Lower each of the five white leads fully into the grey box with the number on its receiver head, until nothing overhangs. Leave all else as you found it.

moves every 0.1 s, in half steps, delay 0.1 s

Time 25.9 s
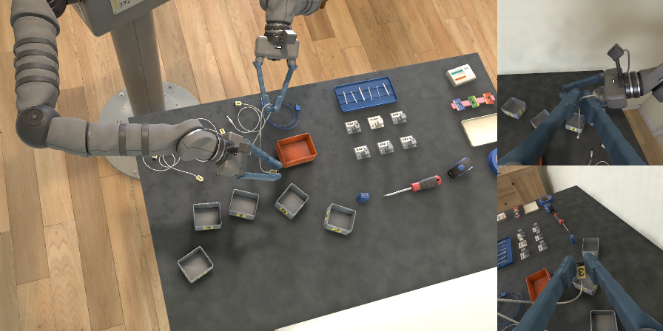C569 R547792357585551491490500401013e408755362 L539753379497547412400500503000e571778491

R484600575501500508500
R486584561501500506500 L500498500
R489562540
R495534524499498503500
R496510511
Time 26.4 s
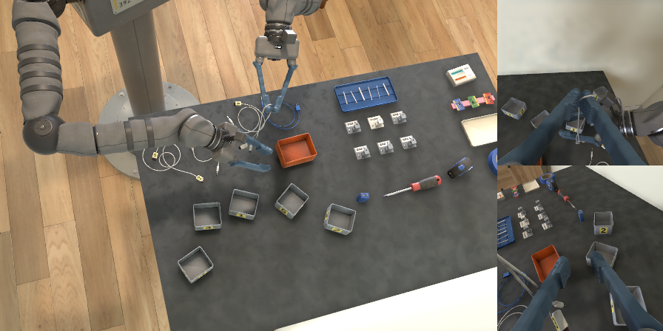C569 R544810371583555491489500401036e408764363 L539752379498547412400500503000e571778491

R492502506
R473494512
R449486519500500500514
R425472529
R415454536
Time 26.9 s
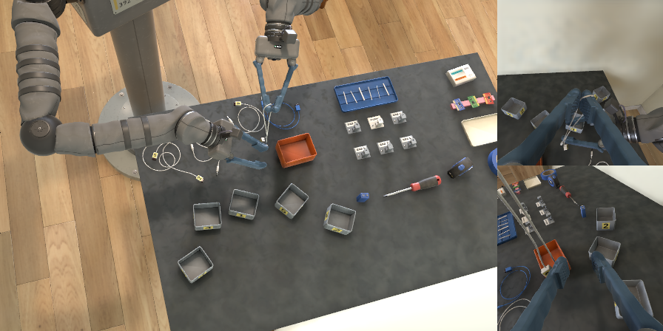C569 R541810373583556492490500400036e405764363 L539753379497547412400500503000e571778491

R425426538501500502500
R445404534502500504500
R467390528501500506500
R482392523
R490414516501498506500
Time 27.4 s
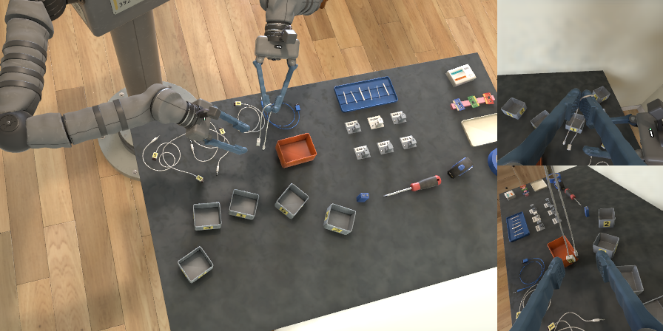C569 R527795380582557491489500401050e393755361 L539753379497547412400500503000e571778491

R496444511
R498472505
hold
hold
hold
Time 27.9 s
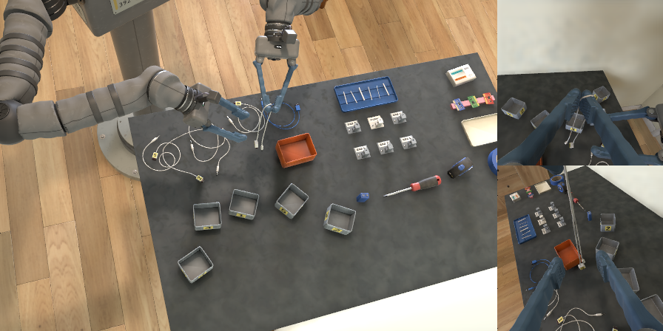C569 R525783382580559492490500400050e393746362 L539753379498547412400500503000e571778491

hold
hold
hold
hold
hold
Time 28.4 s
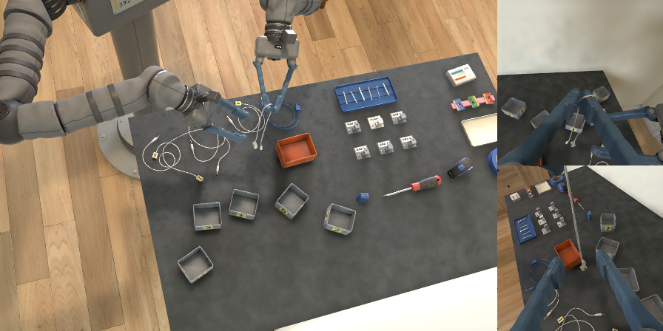C569 R525783382580559492490500400050e393746362 L539753379498547412400500503000e571778491

hold
hold
hold
hold
hold
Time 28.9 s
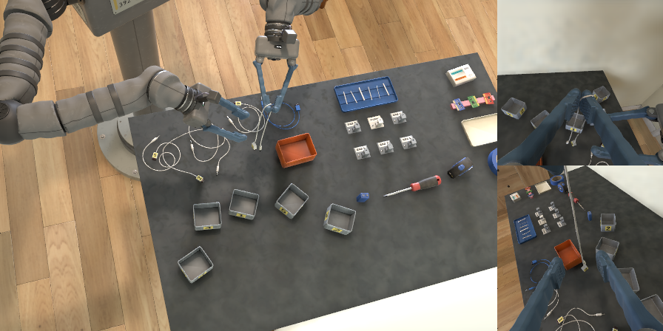C569 R525783382580559492490500400050e393746362 L539753379498547412400500503000e571778491

hold
hold
hold
hold
hold
